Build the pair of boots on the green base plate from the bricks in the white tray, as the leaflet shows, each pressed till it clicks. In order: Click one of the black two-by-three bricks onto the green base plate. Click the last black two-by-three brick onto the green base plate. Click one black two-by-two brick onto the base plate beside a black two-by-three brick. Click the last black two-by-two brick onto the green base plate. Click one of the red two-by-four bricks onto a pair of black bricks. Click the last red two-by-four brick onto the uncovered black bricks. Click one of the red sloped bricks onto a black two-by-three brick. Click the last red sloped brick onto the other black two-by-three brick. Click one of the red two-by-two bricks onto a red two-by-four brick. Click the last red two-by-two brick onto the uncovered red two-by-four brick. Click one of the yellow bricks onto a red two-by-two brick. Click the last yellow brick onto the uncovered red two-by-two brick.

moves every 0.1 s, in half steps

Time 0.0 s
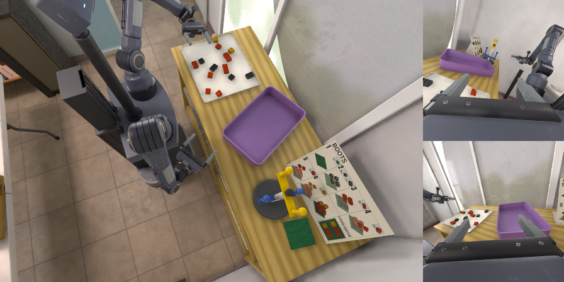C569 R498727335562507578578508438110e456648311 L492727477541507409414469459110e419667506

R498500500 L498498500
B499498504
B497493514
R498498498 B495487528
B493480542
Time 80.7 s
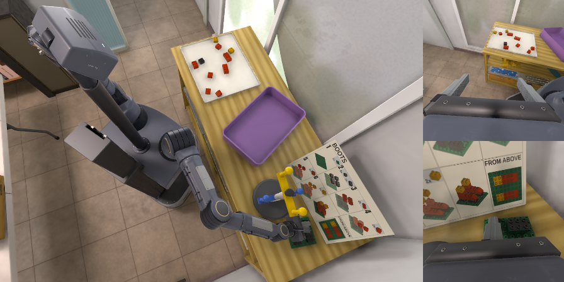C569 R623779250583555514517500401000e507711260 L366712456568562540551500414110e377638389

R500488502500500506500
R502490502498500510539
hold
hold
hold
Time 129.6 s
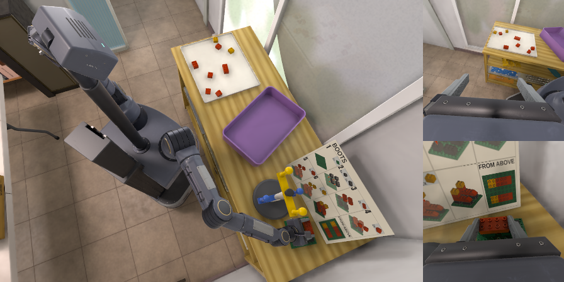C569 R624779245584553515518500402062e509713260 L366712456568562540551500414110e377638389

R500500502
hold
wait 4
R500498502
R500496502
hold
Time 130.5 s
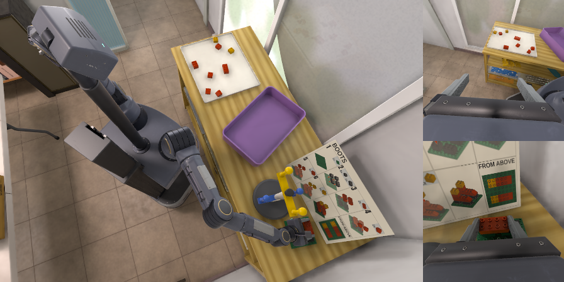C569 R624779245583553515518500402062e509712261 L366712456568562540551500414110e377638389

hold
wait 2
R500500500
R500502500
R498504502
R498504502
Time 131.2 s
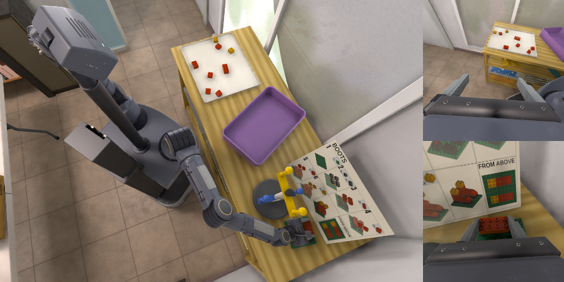C569 R624779245583553515518500402062e510713261 L366712456568562540551500414110e377638389

hold
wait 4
R498508502500500502500
R498514502500500506500
R498522502
R498530502500500506500
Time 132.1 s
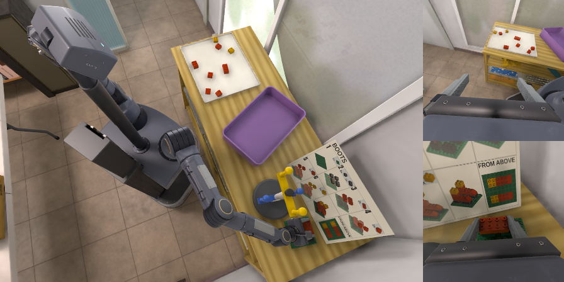C569 R624779245583554515518500402062e510713261 L365712457568562540551500414110e377638389

R498536502
R496536502500500506500
R496538502
hold
hold
R498520502500500502500
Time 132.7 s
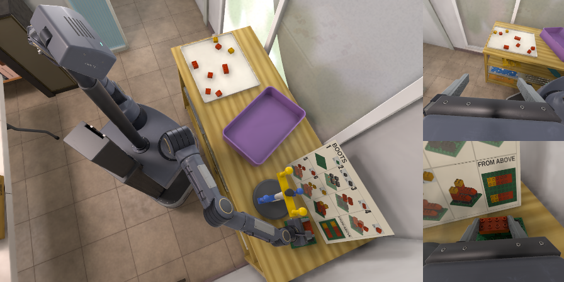C569 R624780245583554515518500402062e511714261 L365713457568562540551500414110e377638389

R498504502500500500514
R500500502
hold
hold
hold
hold
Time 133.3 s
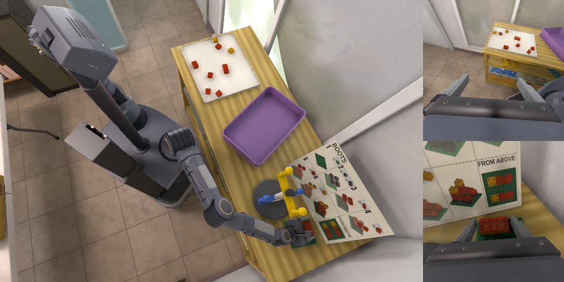C569 R625780245583554515518500402076e510713261 L366712456568562540551500414110e377638389

hold
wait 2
R484482499
R468468495
R456456492
R452458492500502500500
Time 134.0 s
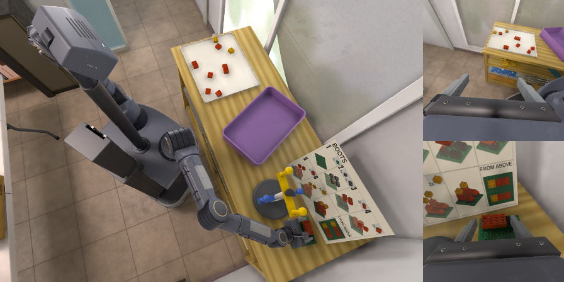C569 R618774244583554515517500402076e505707259 L366712456568562540551500414110e377638389

R439462484500510498500
R421464473500520498503
R396460460500534498500
R376452455500546498505
R368438459500556496500
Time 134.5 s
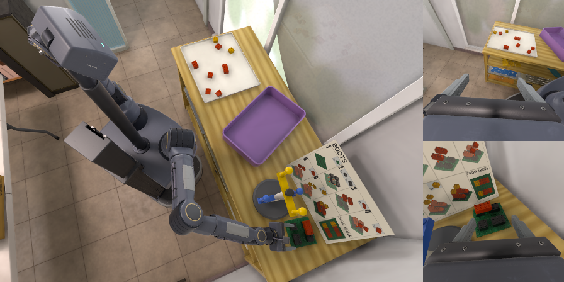C569 R593763235585553491489500401081e482694256 L366712456568562540551500414110e377638389

R371422469500562494500
R379406485498566494500e398420542
R386398505496570494500e429402561
R402394538496572494500e473386579
R419400569496570494500e510380594
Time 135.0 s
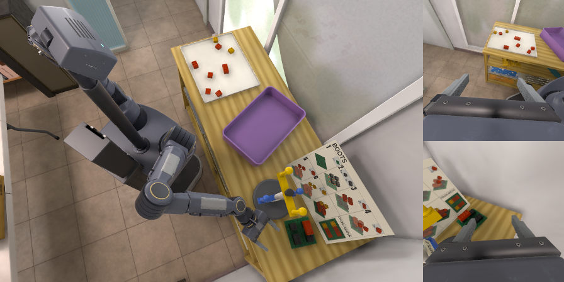C569 R564738237567547442434500424081e460670269 L365712456568562540551500414110e377638389

R444422600496560496500e546392596
R463442623498550498500
R480460639498536498500
R490474646500526500500
R498482650502518500500
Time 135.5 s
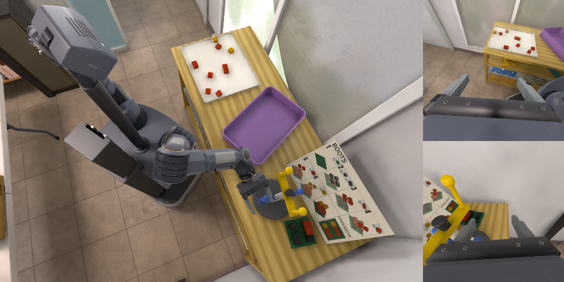C569 R556726269543546422412500452081e474650290 L365712457568562540551500414110e377638389

R502488656502510500500e579474567
R502494656502502500500
R500498660504498500500
R498500656506494500500
R496502660506488502500
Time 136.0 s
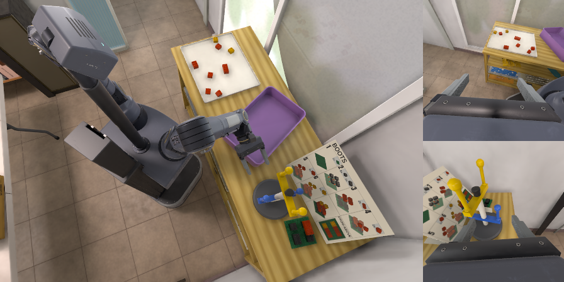C569 R555726308542547422412500452081e491644310 L366712457568562540551500414110e377638389

R494506660506484502500
R492510660506482502500
R489514662506478500500
R487516662506474502500
R485520662508472502500
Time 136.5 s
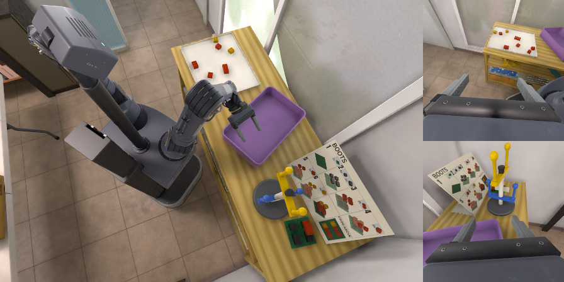C569 R551729347554550432422499437081e497642338 L366713457568562540551500414110e377638389

R483524661508472502500e486508610
R483528663506470502500
R482530657506468502500
R482534657506468502500
R480538657506466502500
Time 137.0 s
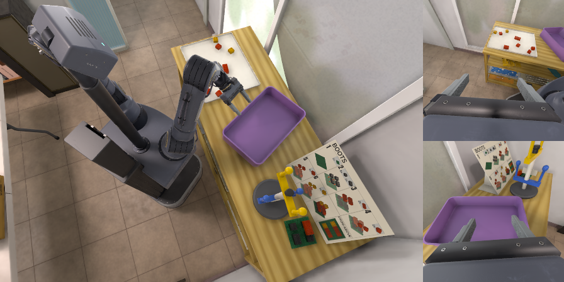C569 R547737387568553449440499420081e493646365 L365713457568562540551500414110e377638389

R478540655504466502500
R476544653504466502500
R476548653504464502500
R476550651504464502500
R474552651504462500500
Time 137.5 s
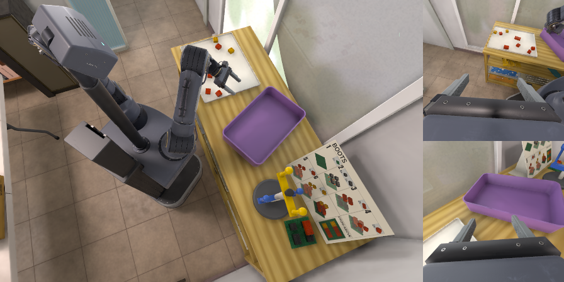C569 R541750426578555471466499406081e489658388 L365713457568562540551500414110e377638389

R470554647502462500500
R468558649502462500500
R466560647504462502500
R464560643504462500500
R464558637504464500500
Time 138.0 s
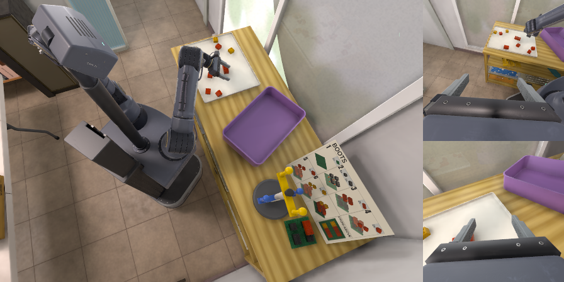C569 R532766462583556497497499400081e483677405 L365713457568562540551500414110e377638389

R465556625502466500500
R472544601502470500500
R477532577504476500500
R484518555504484498500
R491506530502490498500
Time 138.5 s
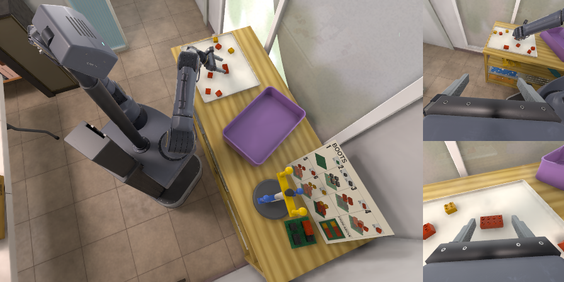C569 R526777482582556513516499401081e480693414 L365713457568562540551500414110e377638389

hold
R500494502502498500500
hold
hold
hold
R500498496
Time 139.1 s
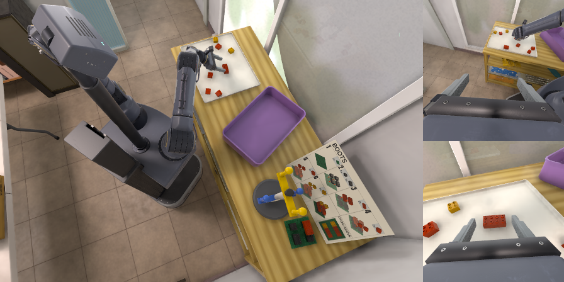C569 R526776483582556515518500402081e479694414 L365713457568562540551500414110e377638389

hold
hold
hold
R516506499
R532514501
R536526501500502502500
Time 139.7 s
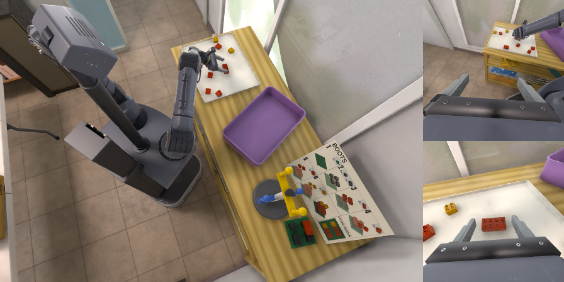C569 R530779483582556514517500402081e481695415 L365713457568562540551500414110e377638389

R526532501
R512534500
R506526498
R502514498
hold
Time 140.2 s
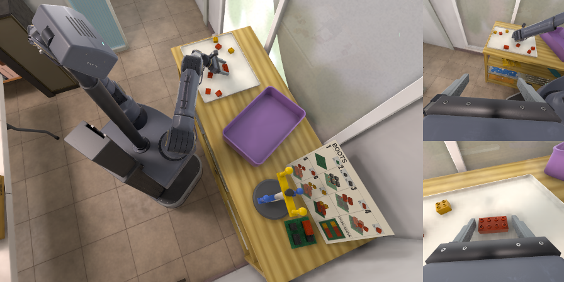C569 R533785484582556514517500401081e483701416 L365713457568562540551500414110e377638389

hold
R500498498500500500460
R500498498500500500460
R500498498500500500460
R500498496500500500460
R500498496502500500460
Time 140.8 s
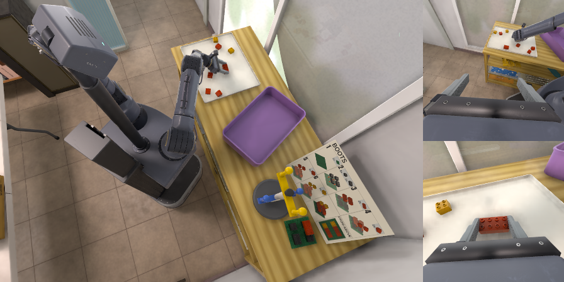C569 R533785484582556514517500401062e483701416 L365713457568562540551500414110e377638389

R500498498502500500490
R500498498500500500490
R500498498500500500490
hold
hold
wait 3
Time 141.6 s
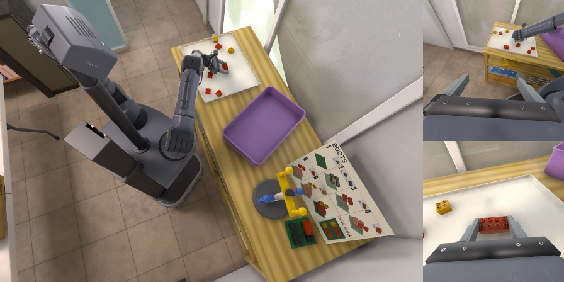C569 R533785484582556514517500401062e483701416 L365713457568562540551500414110e377638389

R500478498
R498458498
R496442496e494458488
R498438490e495454486
R505436474500506500500
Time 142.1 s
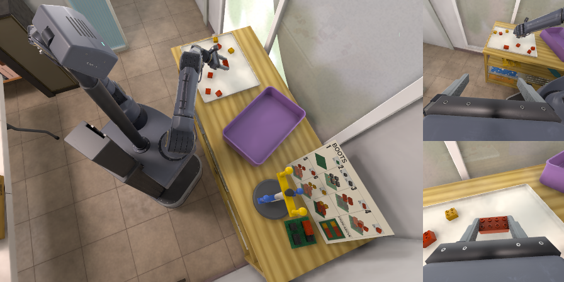C569 R532773483582556514517500401062e482693414 L365713457568562540551500414110e377638389

R510440452500512500500
R515440425500520502500
R522438399500526502500
R525440385498528502500
R527440379498530502500
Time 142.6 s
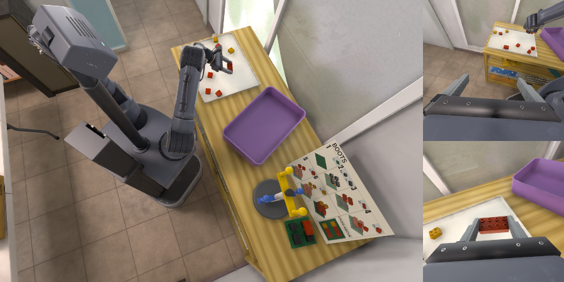C569 R537758461582557498498500400062e485675404 L365713457568562540551500414110e377638389

R525442377500532502500
R525446377500532502500
R523448375500532502500
R523452375500530502500
R523454375500530502500
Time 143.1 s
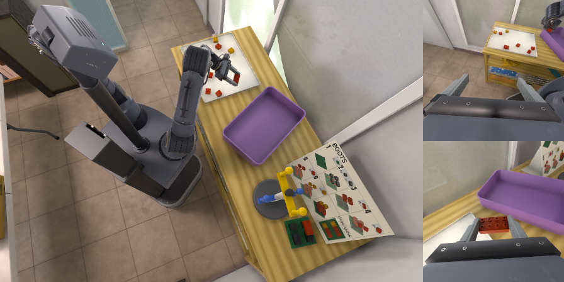C569 R543745430578559477472501404062e490659388 L365713457568562540551500414110e377638389

R523456371500532502500e511452432
R521460371500532502500
R519464369500532502500
R517466369500532502500
R515468369500530500500
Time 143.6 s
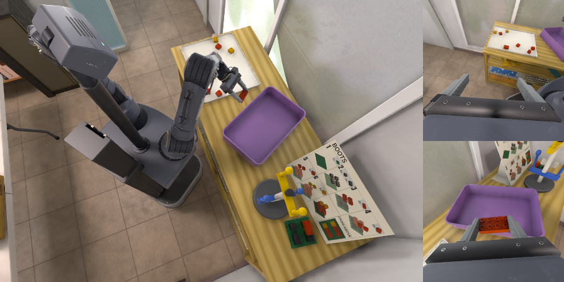C569 R548736397568560458447500415062e494648368 L366713457568562540551500414110e377638389

R513472368500530500500
R513474370500528502500
R511476370500528502500
R507478368500528502500
R503482370500528500500
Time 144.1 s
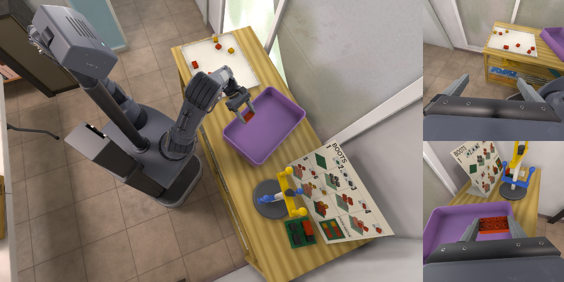C569 R550730364554562443428500431062e496642345 L366713457568562540551500414110e377638389

R499484370500528500500
R497486368502528502500
R495488370502526502500
R491490372502524500500
R487490373500524500500
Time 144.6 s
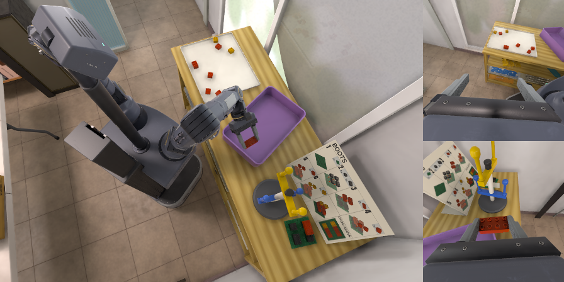C569 R549727330539563433414500449062e494642318 L366713457568562540551500414110e377638389

R483490379500522502500
R481492387502520502500
R482494405502516500500
R485496423500512500500
R488496445500510500500e476520455
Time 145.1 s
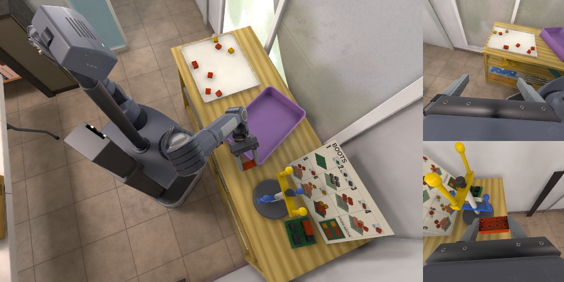C569 R544725305528564429407500463062e485648296 L365712457568562540551500414110e377638389

R492496460500508500500
R495498480
R498498494
hold
hold
hold
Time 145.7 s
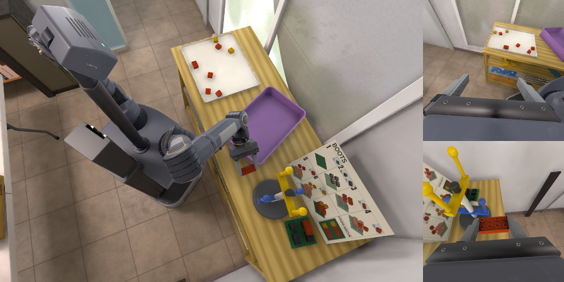C569 R544725301526565428406500465062e483650291 L366712457568562540551500414110e377638389

hold
hold
R500502502
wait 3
B498497500
B492489500
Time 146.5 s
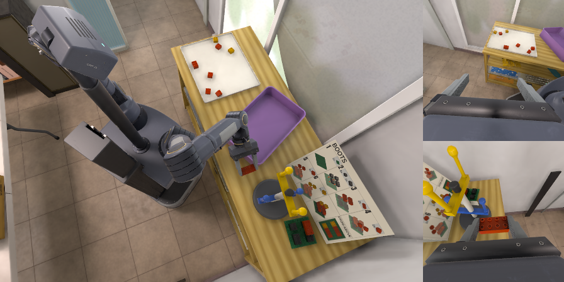C569 R544725301526564428406500465062e483650291 L366713457568562540551500414110e377638388

B484477501
B476465501
B470456501
B466450500
B464447501
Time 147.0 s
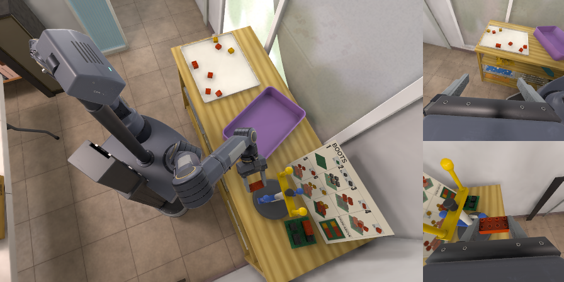C569 R552725281527564428406500465062e491650271 L373713436568562540551500414110e385638367

B466451501
B469456501
B475464500
B483474500
B491486500
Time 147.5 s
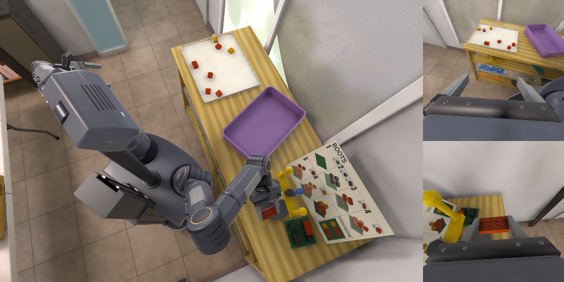C569 R561725256527565429406500465062e501650247 L383712411568562540551500414110e394638344

hold
hold
hold
hold
hold
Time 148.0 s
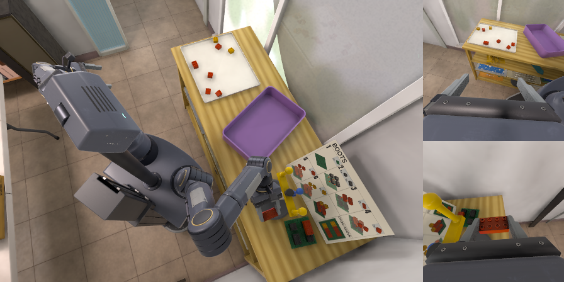C569 R562725256527565428406500465062e501650246 L383713411568562540551500414110e395638343

hold
hold
R503500480500498500500
R506504456498494500500
R511512430498490498500
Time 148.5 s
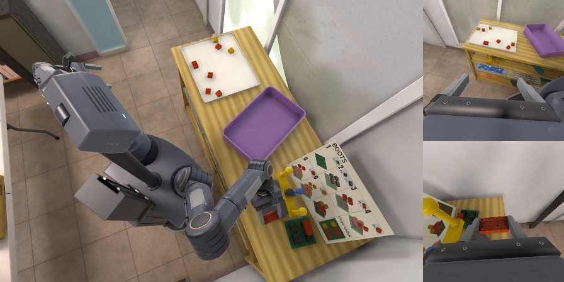C569 R562726252528564429407500463062e499652243 L383713411568562540551500414110e395638343

R517520415498486498500
R526528401496482498500e450532454
R534536399496478498500e456532458
R546550406494470496500e470534461
R557562420494462494500e486538459
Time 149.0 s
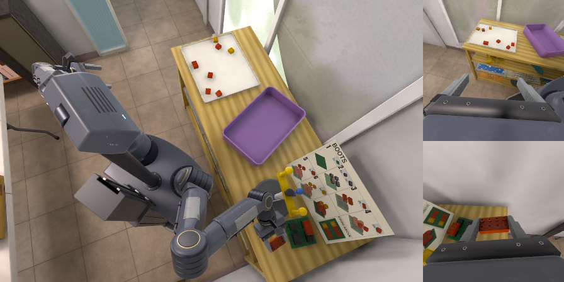C569 R570734228541562433415500448062e488659233 L383712410568562540551500414110e395638343

R570576443494450494500e496556444
R575582467494442494500e501580430
R578586497494436494500e499596424
R575582521496432496500e499604432
R570572545498432496500e498594446
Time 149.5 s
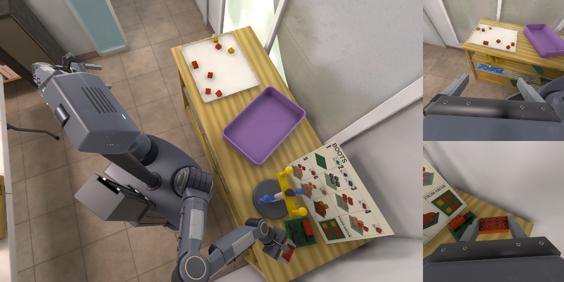C569 R588755221572556459450500413062e488679216 L383712410568562540551500414110e395638343

R562560559500432498500
R551550568500434498500
R541538568500440500500
R534528561500450500500
R526522551500458500500
